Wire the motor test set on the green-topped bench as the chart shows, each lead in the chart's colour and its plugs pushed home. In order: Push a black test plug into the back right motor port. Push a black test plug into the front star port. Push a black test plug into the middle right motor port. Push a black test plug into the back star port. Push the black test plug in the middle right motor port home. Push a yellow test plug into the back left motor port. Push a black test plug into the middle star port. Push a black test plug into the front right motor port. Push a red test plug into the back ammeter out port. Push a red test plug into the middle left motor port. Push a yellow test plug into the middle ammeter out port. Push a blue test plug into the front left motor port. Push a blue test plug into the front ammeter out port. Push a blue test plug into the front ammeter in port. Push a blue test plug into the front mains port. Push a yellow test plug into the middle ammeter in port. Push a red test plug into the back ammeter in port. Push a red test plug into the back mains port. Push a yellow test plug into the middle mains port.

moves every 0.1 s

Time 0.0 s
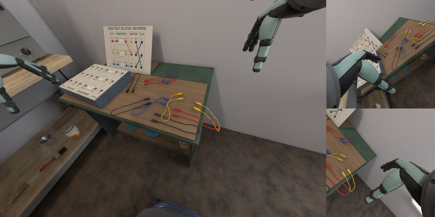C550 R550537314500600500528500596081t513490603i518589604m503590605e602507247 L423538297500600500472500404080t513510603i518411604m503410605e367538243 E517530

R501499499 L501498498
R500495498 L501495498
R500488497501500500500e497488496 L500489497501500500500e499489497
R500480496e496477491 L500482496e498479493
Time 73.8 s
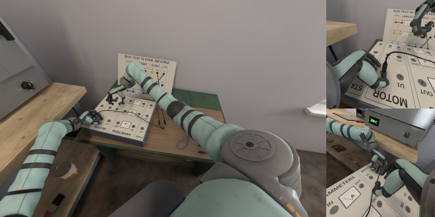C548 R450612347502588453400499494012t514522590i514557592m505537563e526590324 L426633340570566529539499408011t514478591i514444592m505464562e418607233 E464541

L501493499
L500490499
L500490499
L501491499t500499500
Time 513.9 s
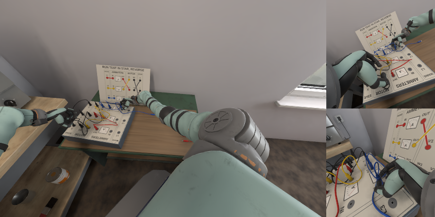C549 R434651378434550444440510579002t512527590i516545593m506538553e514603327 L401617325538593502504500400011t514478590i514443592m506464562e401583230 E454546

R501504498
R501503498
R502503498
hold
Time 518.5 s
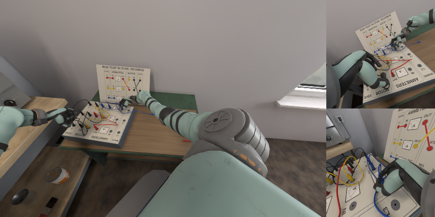C549 R432650378434550444440509579000t516530590i516543589m505538553e514604326 L401618325538593502504500400011t514478590i514443592m506464562e401583230 E454546

hold
hold
R501498499
hold
hold
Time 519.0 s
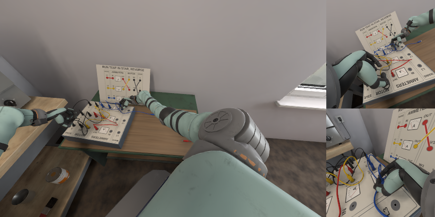C549 R432650378434550444440509579000t516530590i516543590m505538553e514604326 L401617325538593502504500400011t514478590i514443592m506464562e401583230 E454546

Rt500507498i501497499
hold
R501498499
Ri500496498
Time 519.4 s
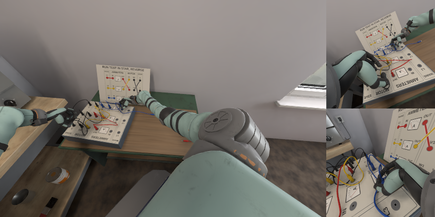C549 R432650378434550444440509579000t515531590i517543590m505538553e514604326 L401617325538593502504500400011t514478590i514443592m506464562e401583230 E454546

hold
Rt500506497
R502501498t500504498i500499499m500500501
R503504496499500500500t499497500i499507501m500498503
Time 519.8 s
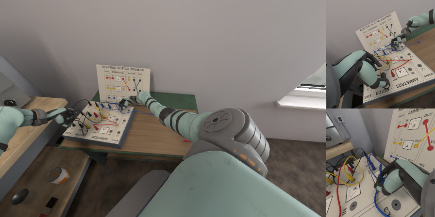C549 R432651377434550444440509579000t516533589i516542590m505537553e514604326 L401617325538593502504500400011t514478590i514443592m506464562e401583230 E454546

R504504497t498491501i498513502m500499508
Rt498489502i498514502m500500505
Rt498491501i498511501m500500503
Rt500496500i500504500m500500503
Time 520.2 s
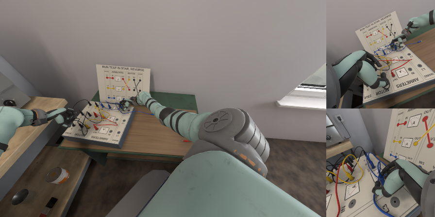C549 R433652377434550444440510579012t514522591i514557592m505536559e514604326 L401618325538593501504500400011t514478590i514443592m506464562e401583229 E454546

Rt500499500m500500503
Rt500501500i500499500
hold
hold
hold
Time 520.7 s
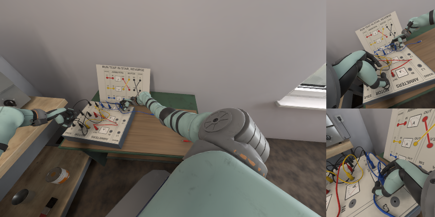C549 R433652377434550444440510579011t514522591i514557592m505536562e514604326 L401618325538593502504500400011t514478590i514443592m506464562e401583229 E454546

R501497499
R506491503
R513482508
R520471509503502496500
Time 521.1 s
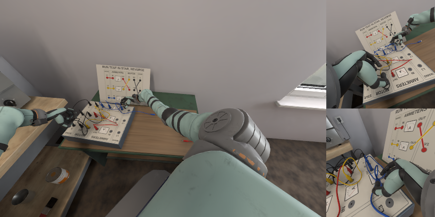C549 R437647380434551444441510580011t514523591i514557592m505536562e517605326 L401618325538593502504500400011t514478590i514443592m506464562e401583229 E454546

R525463508507504492500
R526470502510505487500
R526482498512507483500
R524491497513508481500
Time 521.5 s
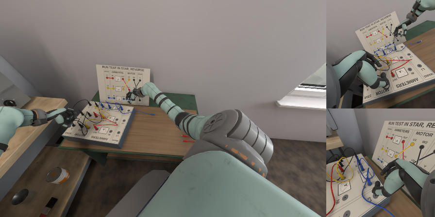C549 R448637382444573461451509587011t514523591i514557592m505536562e534611325 L401617325538593502504500400011t514478590i514443592m506464562e400583229 E454546

R523495496513508480500
R523496497512508479500
R523497498511509478500
R522497497510509477500e498501499
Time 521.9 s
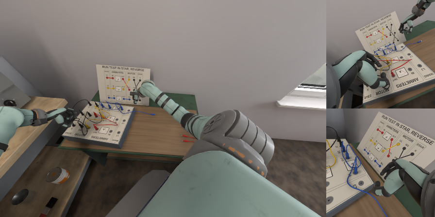C549 R459637382467593483466506594011t514523591i514557592m505536562e541612324 L401618325538593501504500400011t514478590i514443592m506464562e401583229 E454546

R523497497509509477500
R523498498508509476500
R522499499507509476500
R521498499505510476500
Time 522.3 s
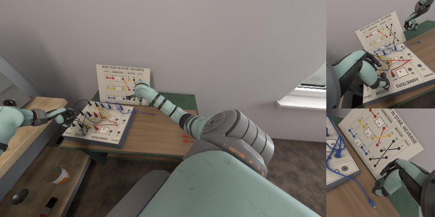C549 R471637382499600497482503598011t514523591i514557592m505536562e539612324 L401617325538593502504500400011t514478590i514443592m506464562e401583229 E454546

R521498498504510475500
R522501498504510474500
R522505499503510475500
R520520498502508478500
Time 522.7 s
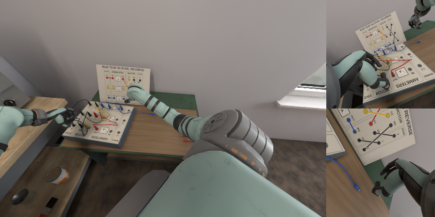C549 R482639382535594500498501600011t514523591i514557592m505536562e531612323 L401617325538593502504500400011t514478590i514443592m506464562e401583229 E454546

R517536499501507481500
R515540499500506485500e492498501
R512535499500504489500
R509527499500503493500
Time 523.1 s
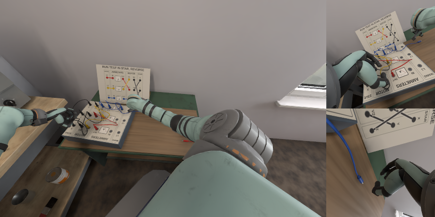C549 R488656382553584496507500600011t514523591i514557592m505536562e528612322 L401617325538593502504500400011t514478590i514443592m506464562e401583229 E454546

R506519498500502495500
R504510498500501497500
hold
hold
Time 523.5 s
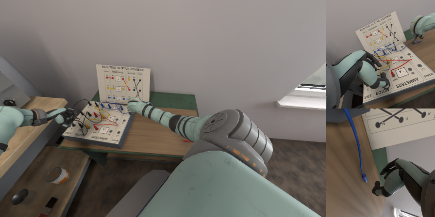C549 R490660382557582495508500600011t514523591i514557592m505536562e526612322 L401617325538593502504500400011t514478590i514443592m506464562e401583229 E454546

R500507498500494506500
R499517497500489511500
R501520497500489511500
R504520497500491509500
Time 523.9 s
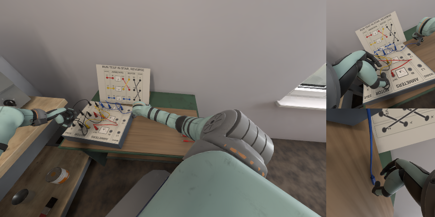C549 R489668381545589502494500600011t514523591i514557592m505536562e534614321 L401617325538593502504500400011t514478590i514443592m506464562e401583229 E454546

R505516498500495506500
R505511499
R503505500
hold
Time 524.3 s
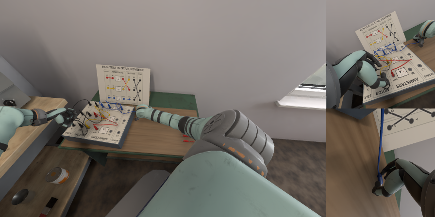C549 R491673382542591503492500600011t514523591i514557592m505536562e538614321 L401617325538593502504500400011t514478590i514443592m506464562e401583229 E454546

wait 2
Rt500502500i500497500
Rt501504500i501495500
Ri501495500
Rt500503499i500495500
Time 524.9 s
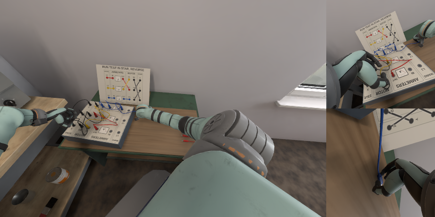C549 R491673382542591503492500600006t515525591i515552592m505536562e538614321 L401617325538593502504500400011t514478590i514443592m506464562e401583229 E454546

Ri500495500
Rt500502500i501495500
Rt500500501
Rt500501499i500497498
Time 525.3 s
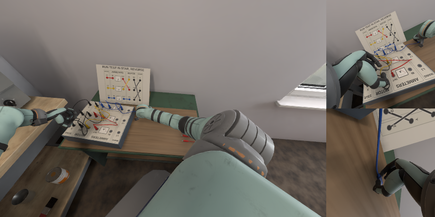C549 R491673382542591503492500600003t515527591i516548592m505536562e538614321 L401617325538593502504500400011t514478590i514443592m506464562e401583229 E454546

Rt501506496i501494496m500500498
Rt501509494i501492494m500500497
Ri502493495
Rt501510496i502491495m500500497
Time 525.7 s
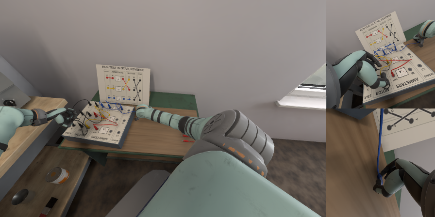C549 R491673382542591503492500600002t515527589i515548591m505536560e538614321 L401617325538593502504500400011t514478590i514443592m506464562e401583229 E454546

hold
Rm500500497
Ri501490495
hold
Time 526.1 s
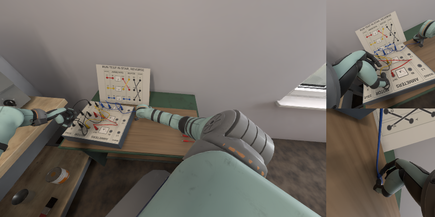C549 R491673382542591503492500600001t515528589i518547592m505537556e538614321 L401617325538593502504500400011t514478590i514443592m506464562e401583229 E454546

Rm500500498
hold
hold
Rt503508497i496491494m500501498
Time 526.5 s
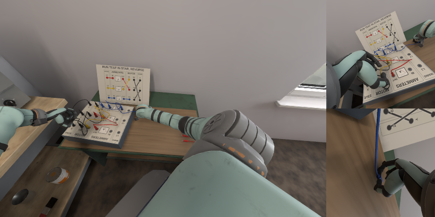C549 R491673382542591503492500600000t513529589i521546592m505537555e538614321 L401617325538593502504500400011t514478590i514443592m506464562e401583229 E454546

hold
hold
Rt504508497
R500498499
